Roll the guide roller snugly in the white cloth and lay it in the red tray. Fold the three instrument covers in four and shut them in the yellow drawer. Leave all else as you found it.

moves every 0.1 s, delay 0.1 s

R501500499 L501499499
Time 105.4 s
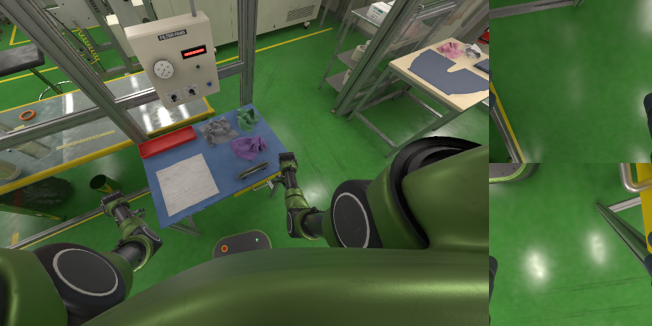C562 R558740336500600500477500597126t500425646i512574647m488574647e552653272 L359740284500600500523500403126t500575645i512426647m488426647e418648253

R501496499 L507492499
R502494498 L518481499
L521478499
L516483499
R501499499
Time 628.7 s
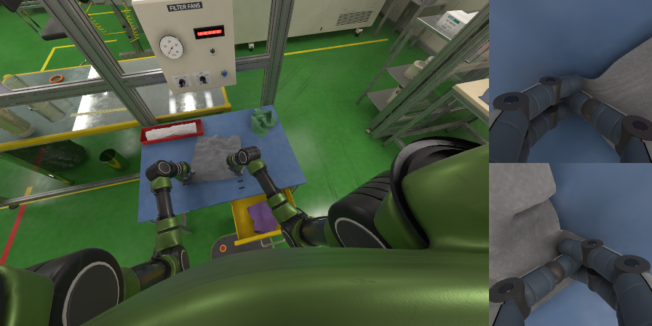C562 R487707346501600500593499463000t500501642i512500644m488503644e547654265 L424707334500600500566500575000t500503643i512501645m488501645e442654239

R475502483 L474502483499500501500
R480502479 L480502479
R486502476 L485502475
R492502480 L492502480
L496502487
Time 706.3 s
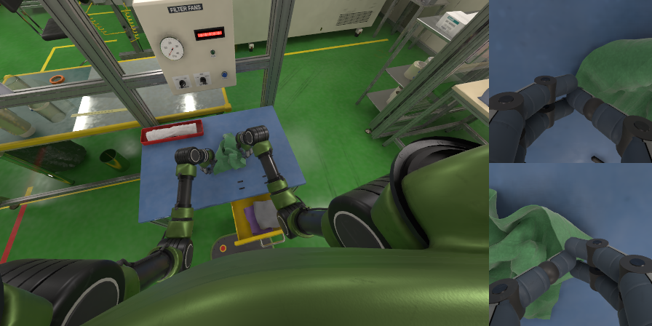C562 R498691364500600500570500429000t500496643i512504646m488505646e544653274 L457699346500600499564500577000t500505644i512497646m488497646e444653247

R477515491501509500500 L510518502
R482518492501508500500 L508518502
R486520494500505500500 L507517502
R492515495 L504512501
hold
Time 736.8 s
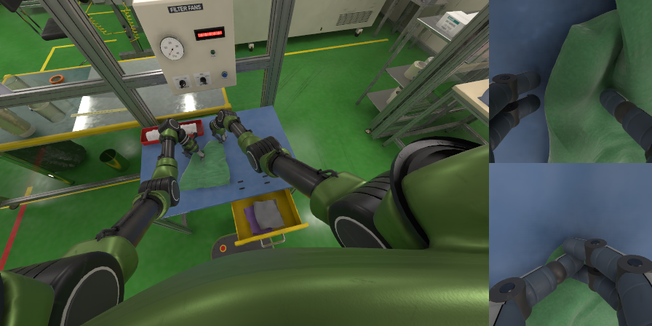C562 R463709400500600500591500459000t500503642i512502645m488503645e518621322 L431706369500600500594500467048t500533646i512468647m488468646e432632292

Lt500495500i500505500m500505500
Lt500495500i500505500m500505500
Lt500495500i500505500m500505500
Lt500495500i500505500m500505500
Lt500495500i500505500m500505500
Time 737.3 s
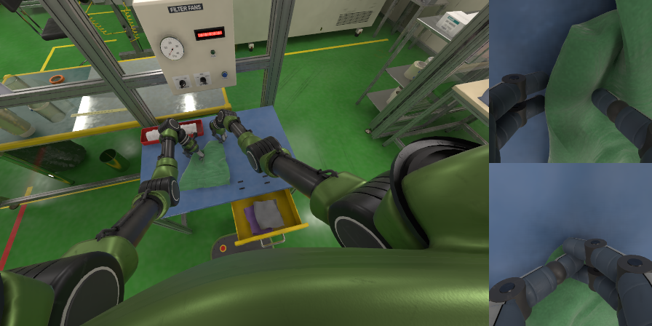C562 R463709400500600500591500459000t500503642i512502645m488503645e518621322 L431706369500600500594500467034t500526646i512475647m488474646e432632292

Lt500495500i500505500m500505500
Lt500495500i500505500m500505500
Lt500495500i500505500m500505500
Lt500495500i500505500m500505500
Lt500495500i500505500m500505500
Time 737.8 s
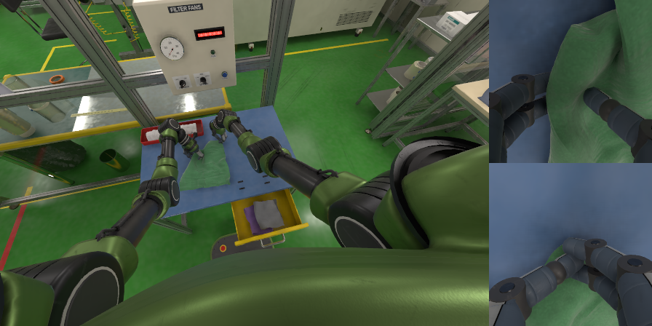C562 R463709400500600500591500459000t500503642i512502645m488503645e518621322 L431706369500600500594500467020t500519646i512482647m488481646e432632292

Lt500495500i500505500m500505500
Lt500495500i500505500m500505500
Lt500494500i500505500m500505500
Lt500494500i500505500m500505500
Lt500494500i500505500m500505500
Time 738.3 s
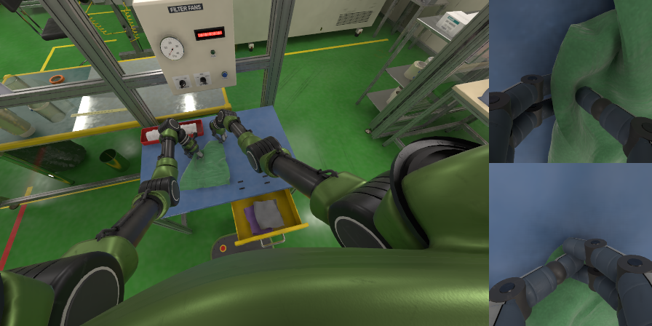C562 R463709400500600500591500459000t500503642i512502645m488503645e518621322 L431706369500600500594500467006t500511646i512489647m488488647e432632292

Lt500494500i500505500m500505500
Lt500494500i500505500m500505500
Lt500494500i500506500m500505500
Lt500495499i500506499m500506499
Lt500497499i500508499m500507500
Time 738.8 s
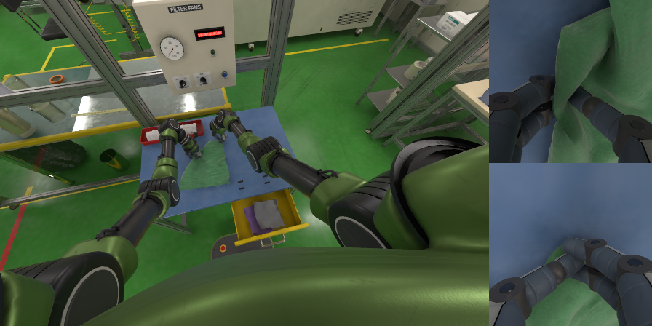C562 R463709400500600500591500459000t500503642i512502645m488503645e518621322 L431706369500600500594500467000t500506647i512493648m488493648e432632292

Lt500494497i500505497m500504498
Lt500487494i500510495m500508496
Lt500480490i500514493m500513493
Lt500479489i500517492m500515493
hold
hold
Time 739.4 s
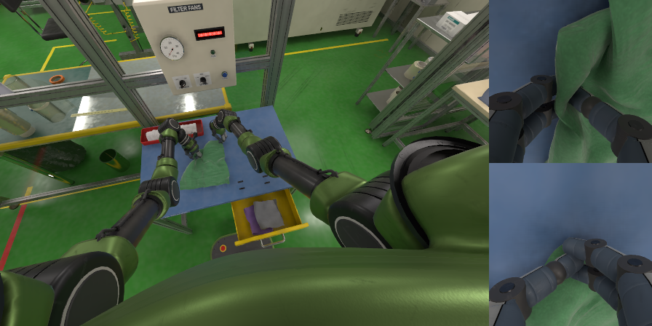C562 R463709400500600500591500459000t500503642i512502645m488503645e518621322 L431706369500600500594500467000t500505647i512493648m488494647e432632292

L500499500
hold
hold
L500500499
hold
L500500499
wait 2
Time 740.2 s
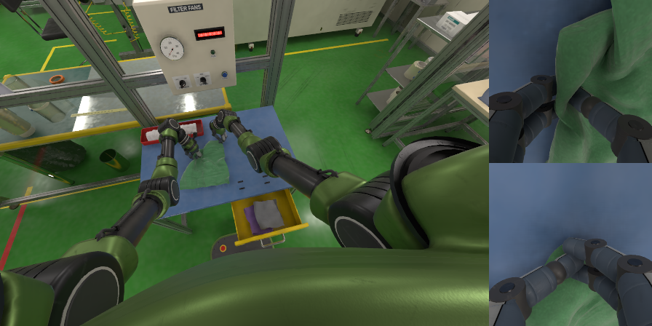C562 R463709400500600500591500459000t500503642i512502645m488503645e518621322 L431706369500600500594500467000t500505647i512493648m488494647e432632292

L500500500
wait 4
L500500499
hold
hold
L500500500
hold
hold
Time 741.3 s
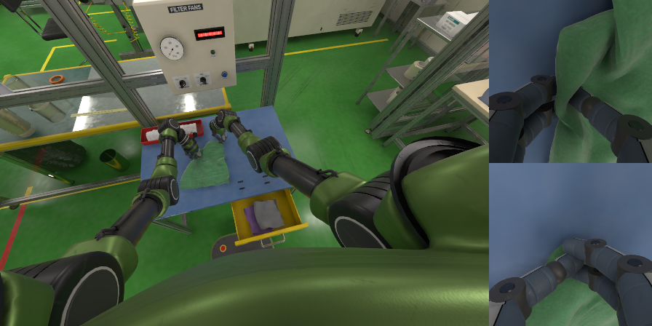C562 R463709400500600500591500459000t500503642i512502645m488503645e518621322 L431707370500600500594500467000t500505647i512494648m488494647e432631293

L500499499
hold
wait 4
L498491500500500502500
L496483501501500503500
L495476502502500505500
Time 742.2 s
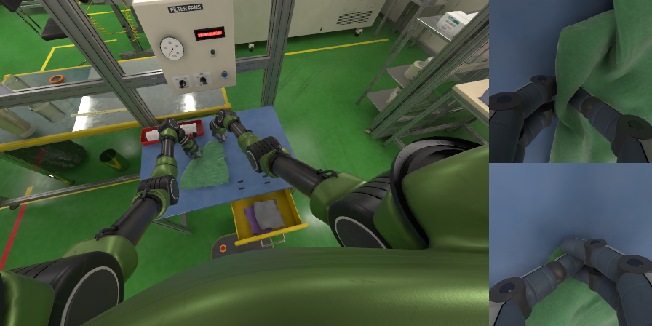C562 R463709400500600500591500459000t500503642i512502645m488503645e518621322 L430705370499600500594501467000t500505647i512494648m488494647e432632292

L494474502502501505500
L494474503501500505500
L494473503501500505500
L495473503502500507500
L495473503503500509500
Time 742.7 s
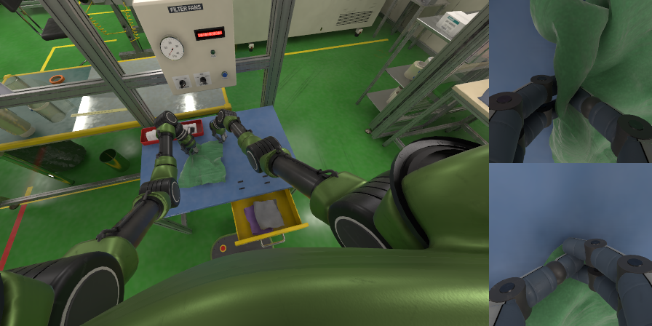C562 R463709400500600500591500459000t500503642i512502645m488503645e518621322 L427695371493600502594508467000t500505647i512494648m488494647e433633290

L496474503504500512500
L496474503504500513500
L497474502504500513500
L497475502504500512500
L498482502503500509500
